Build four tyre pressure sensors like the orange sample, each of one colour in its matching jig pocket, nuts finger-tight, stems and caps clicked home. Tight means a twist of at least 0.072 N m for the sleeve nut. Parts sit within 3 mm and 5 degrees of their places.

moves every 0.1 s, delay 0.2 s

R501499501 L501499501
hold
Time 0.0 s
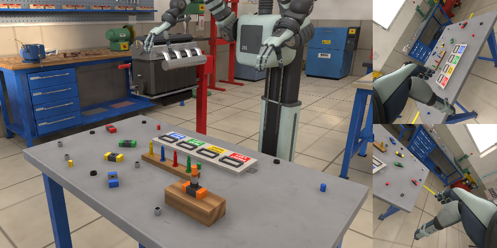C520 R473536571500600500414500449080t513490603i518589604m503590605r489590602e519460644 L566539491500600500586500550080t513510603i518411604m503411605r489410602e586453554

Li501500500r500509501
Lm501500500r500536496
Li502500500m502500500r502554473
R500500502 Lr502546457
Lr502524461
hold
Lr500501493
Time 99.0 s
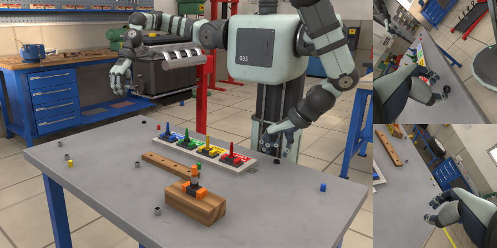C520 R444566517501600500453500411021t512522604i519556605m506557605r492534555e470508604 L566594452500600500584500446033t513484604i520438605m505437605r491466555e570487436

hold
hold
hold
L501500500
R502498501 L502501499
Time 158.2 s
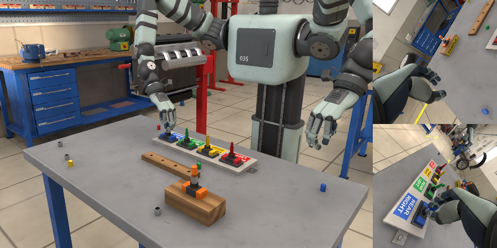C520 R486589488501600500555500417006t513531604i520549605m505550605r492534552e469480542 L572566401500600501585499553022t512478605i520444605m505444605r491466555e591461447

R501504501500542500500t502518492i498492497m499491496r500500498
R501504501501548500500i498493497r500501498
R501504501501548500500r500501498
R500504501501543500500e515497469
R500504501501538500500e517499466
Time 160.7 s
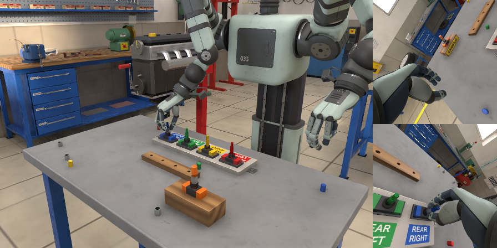C520 R486590488500600500405500470007t508530604i520547604m506553605r492536547e502477507 L572566401500600501585499553022t512478605i520444605m505444605r491466555e591461447

R500496502t501495500i500505500m500505500
Rt503492500i500508501m500506500r500499504
Rt504493500i500508501r500498505
Ri500505501m500501500r500498507
Rt502499501m500498501
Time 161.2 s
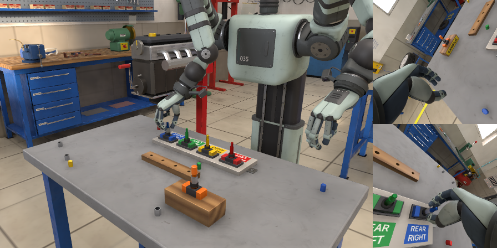C520 R486589488501600500405501470018t510524604i520553604m506558605r492535549e502476508 L572566401500600501585499553022t512478605i520444605m505444605r491466555e591461447

R500495501t501497501i500503501m500501501r500500503
R500488501i500503500m500502500
R495480500r500500501
R487474498
R475478492t500499500
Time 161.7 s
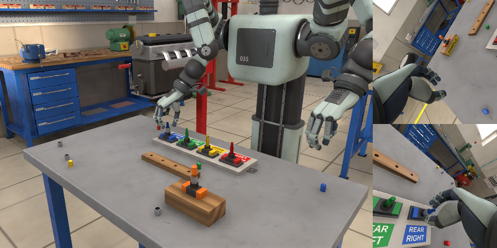C520 R486586488500600500405501470026t512520605i520559605m506560605r492534555e502474509 L572566401500600501585499553022t512478605i520444605m505444605r491466555e591461447

R462489487
R453500483
R450506482e470516509
R450507481500501499500
R451507482
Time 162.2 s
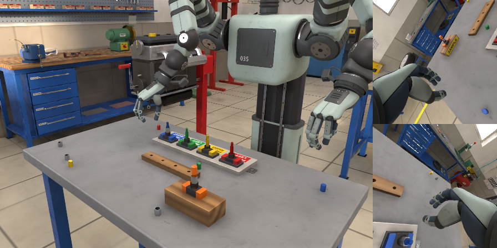C520 R469579481501600500405501470028t512519605i520560605m506560605r492534555e494470519 L572566401500600501585499553022t512478605i520444605m505444605r491466555e591461447

R452506482
R451507482
R450507482
R450507482
R452506482499501500500
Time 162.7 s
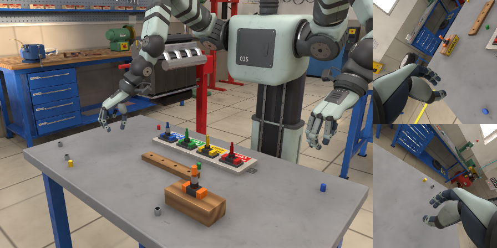C520 R443584471501600501404501471028t512519605i520560605m506560605r492534555e482480520 L572566401500600501585499553022t512478605i520444605m505444605r491466555e591461447

R452506482
R453509482
R456514483
R467518488
R483519494
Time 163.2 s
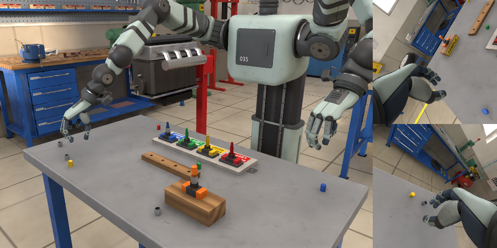C520 R418588461502600501404502471028t512519605i520560605m506560605r492534555e477496515 L572566401500600501585499553022t512478605i520444605m505444605r491466555e591461447

R495514499
hold
R501500501
hold
hold
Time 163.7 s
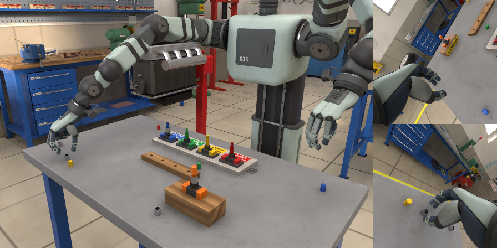C520 R411595458501600500404501471028t512519605i520560605m506560605r492534555e476511512 L572566401500600501585499553022t512478605i520444605m505444605r491466555e591461447

R501505502500501501500t500504500i500497500m500497500
R502510502t500508500i500494500m500493500
R502511502t500511500i500491500m500490500
R501508501t500505500i500495500m500495500
R501504501t500505500i500496500m500495500
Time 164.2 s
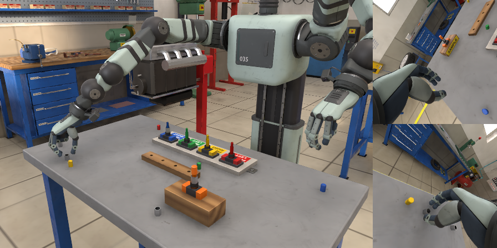C520 R411598458500600501404501472020t512523605i520556605m506556605r492534555e476512511 L572566401500600501585499553022t512478605i520444605m505444605r491466555e591461447

Rt500501499i499500500m500499500
Rt501506498i499498499m499497499r500500499
Rt501510497i499496499m499496498r500500497
Rt501507498
R501498502
